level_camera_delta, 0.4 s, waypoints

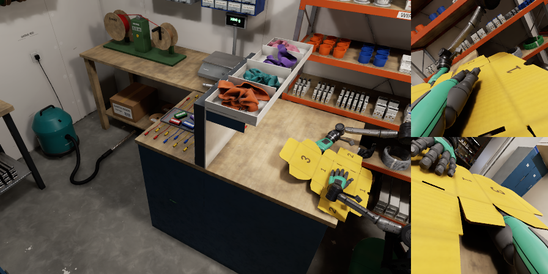R 642 1168 1233, -32 92 -22, -75 -39 -53, 30, tips 56 104 74, 27 144 97, 4 153 102, -17 142 101, -40 123 85. L 691 1159 1006, 27 92 30, -44 39 -81, 29, tips 56 -104 75, 27 -143 97, 4 -153 102, -18 -145 97, -39 -124 83. Base. Camera 1982, 1 63 78, 100 -1 0

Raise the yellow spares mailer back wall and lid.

R500499499500500500499t498501500i500499500m500500501r500503496l500500499 L500525500501500499499t500500500i500500500m500500500r500501502l498501502 B500500500
